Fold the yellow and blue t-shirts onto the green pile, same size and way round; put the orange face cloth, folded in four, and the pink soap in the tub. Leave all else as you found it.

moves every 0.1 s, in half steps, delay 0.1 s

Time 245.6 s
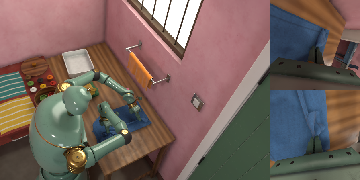C551 R503917479517594471548466419003e528848434 L560919513550575457540436434003e469861564

hold
R498498500500500500521 L500498498498500500521
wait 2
R500500498
L498504502
hold
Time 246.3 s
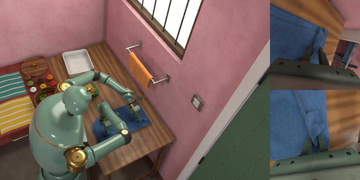C551 R502917479517594471548466419024e528848434 L560918513550575456540435435024e469861564

hold
R498498502 L496502504502500500500
R498496504 L495502507
R497494506 L493500511
R495490509 L491496513
R498484504 L488490515
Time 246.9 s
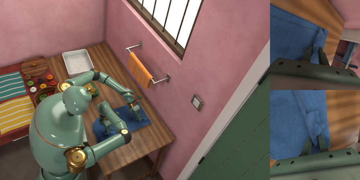C551 R502916480517594471548466419024e527847435 L560918515550575457539436434024e467860565

R504478500 L486482516
R513470492508500501500 L484474518509502507500
R523462485517498504500 L480466520520502514500
R534452476521498506500 L476458521524502515500
R539446473521498506500e544486425 L472452519524502515500
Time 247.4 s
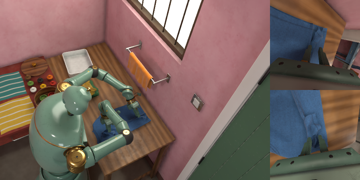C551 R506909478516596479549474417024e534843426 L555912520545581463542444429024e466852568

R543448473521500506500 L470452519524502517500
R547454475519500506500 L470456515526502517500
R558464475517502504500 L468462506524506517500
R566472479512506499500 L466466498522510516500
R577484483509512495500 L462472488520512516500
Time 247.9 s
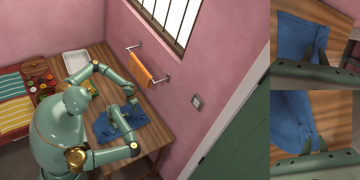C551 R519897472511599496549491413024e542840406 L547901523531593480546466418024e468840568

R583494487509514495500 L462478480518514516500
R589500486509514495500 L461482474518516516500
R591500486507514493500 L461484474518516516500
R591500488507514493500 L461484472518516514500
R590502492507514493500 L461484472518516514500
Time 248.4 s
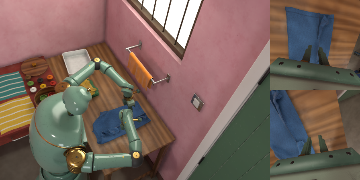C551 R542896468516599502538496407024e544840395 L538895517516598492538486408024e473832565

R585504501507514493500 L460484464516516514500e525460475
R580506511507516491500 L459486454513516513500e529464471
R576510528507516489500 L460488444507516511500e529482473
R573514542504518485500 L458492434503518510500e527492475
R568518553502520486500 L458494428499520508500
